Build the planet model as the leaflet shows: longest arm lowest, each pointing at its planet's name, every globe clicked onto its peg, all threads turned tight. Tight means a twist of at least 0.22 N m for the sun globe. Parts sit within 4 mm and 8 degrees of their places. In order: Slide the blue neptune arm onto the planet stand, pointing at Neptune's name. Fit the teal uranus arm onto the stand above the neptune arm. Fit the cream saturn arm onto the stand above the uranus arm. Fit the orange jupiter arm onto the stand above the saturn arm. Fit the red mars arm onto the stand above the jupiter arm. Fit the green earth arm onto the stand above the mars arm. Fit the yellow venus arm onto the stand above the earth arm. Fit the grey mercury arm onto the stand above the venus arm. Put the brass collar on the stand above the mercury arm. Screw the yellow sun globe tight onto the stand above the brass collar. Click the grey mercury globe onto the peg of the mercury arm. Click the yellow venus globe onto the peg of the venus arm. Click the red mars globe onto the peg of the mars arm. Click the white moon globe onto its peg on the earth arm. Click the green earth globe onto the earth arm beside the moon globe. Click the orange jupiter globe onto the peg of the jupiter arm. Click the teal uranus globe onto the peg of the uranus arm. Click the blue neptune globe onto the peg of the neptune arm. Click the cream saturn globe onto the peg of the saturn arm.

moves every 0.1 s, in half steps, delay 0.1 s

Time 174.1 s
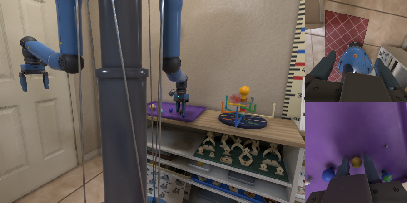C512 R546578531500600500568500426036e516495457 L342529477497600502552500585094e407495437

hold
hold
hold
hold
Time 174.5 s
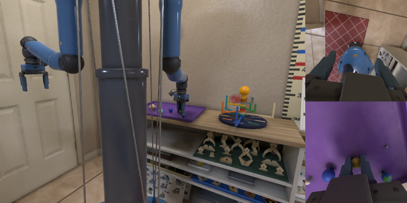C512 R546578531499600500568501426022e516495457 L342529477497600502552500585094e407495437

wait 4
R497500497
R496500496
hold
hold
R497486497
R499468496
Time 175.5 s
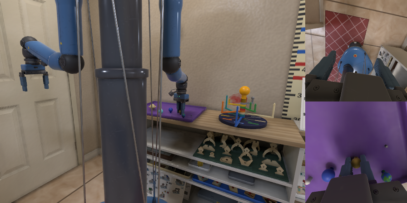C512 R546578531499600500568501426022e516495456 L342529477497600502552500585094e407495437

R513440493500492500500
R531418485500484500500
R558408478499474499500
R580410469499462499500
